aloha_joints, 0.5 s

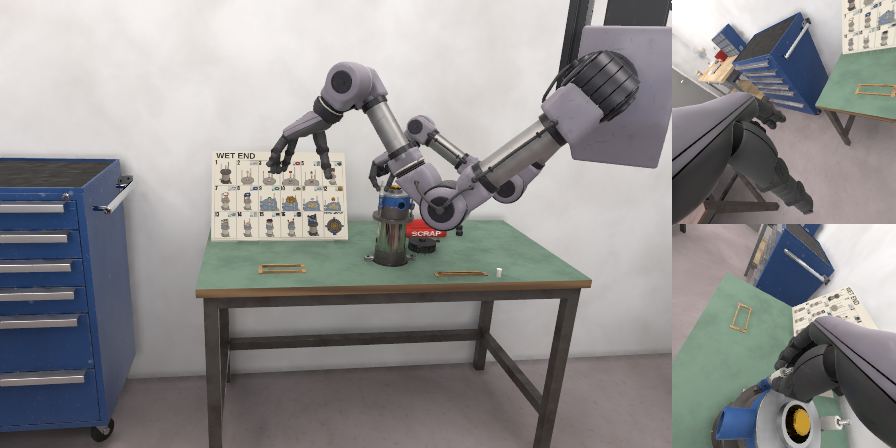R joints 28 4 93 12 -85 -12, 611 -266 262, 1 0 -100, 97 25 1, 8, tips 15 36 124, 22 60 125, 5 59 125, -12 43 56, -28 40 51. L joints 39 3 105 3 -107 1, 590 285 412, 0 0 -100, -100 0 0, 96, tips 15 12 123, 26 -105 124, 5 -106 125, -16 -106 122, -40 -102 103. Torso joints 518. Base. Camera 32 1279 653, 41 -86 -30, -90 -44 4
[0.683, 0.050, 1.838, 0.053, -1.875, 0.014, 1.00, 0.015, 0.012, 0.123, 0.026, -0.105, 0.124, 0.005, -0.106, 0.125, -0.016, -0.106, 0.122, -0.040, -0.102, 0.103, 0.484, 0.062, 1.631, 0.215, -1.478, -0.217, 0.08, 0.015, 0.036, 0.124, 0.022, 0.060, 0.125, 0.005, 0.059, 0.125, -0.012, 0.043, 0.056, -0.028, 0.040, 0.051, 0.518, 0.000, 0.000, 0.000]

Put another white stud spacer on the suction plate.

[0.684, 0.050, 1.838, 0.053, -1.876, 0.014, 1.00, 0.015, 0.012, 0.123, 0.026, -0.105, 0.124, 0.005, -0.106, 0.125, -0.016, -0.106, 0.122, -0.040, -0.102, 0.103, 0.483, 0.062, 1.630, 0.215, -1.477, -0.217, 0.22, 0.015, 0.029, 0.125, 0.023, 0.067, 0.125, 0.005, 0.066, 0.126, -0.012, 0.042, 0.058, -0.028, 0.040, 0.053, 0.518, 0.000, 0.000, 0.000]
